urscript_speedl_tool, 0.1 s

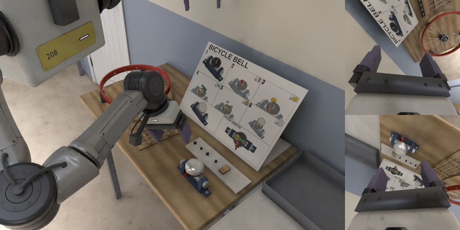R -6 514 518, 38 93 -1, -85 35 38, 80. L 99 300 922, 10 99 -14, -99 12 12, 94. Base. Camera 1539, -1 65 76, 100 1 0

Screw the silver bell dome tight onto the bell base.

halt
